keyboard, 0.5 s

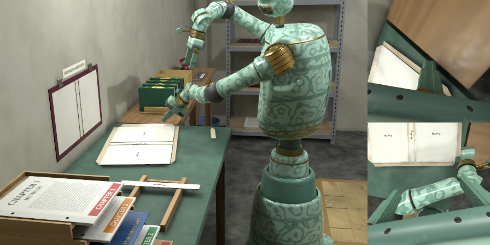R 13 410 2094, -30 95 -6, -18 0 98, 110. L -118 718 2258, -67 72 21, 75 65 15, 0. Base. Camera 749, -1 31 95, 100 3 0

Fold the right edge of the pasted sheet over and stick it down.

L> f11 s12
